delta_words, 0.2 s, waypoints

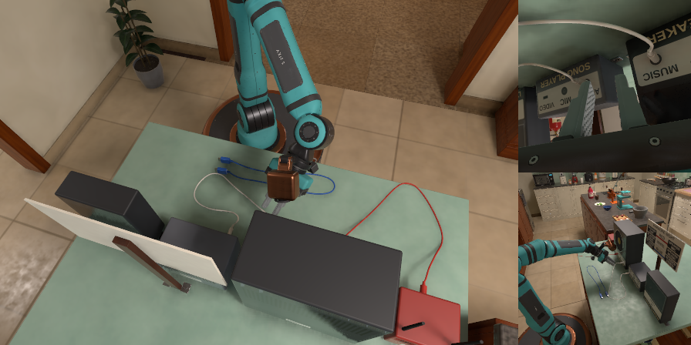R -1 784 360, -48 66 -57, 76 -1 -65, 24. Camera 881, -4 86 51, 100 4 0

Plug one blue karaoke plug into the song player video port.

R left 36 down 1 away 58 tipaway 1 cw 20 tipright 1
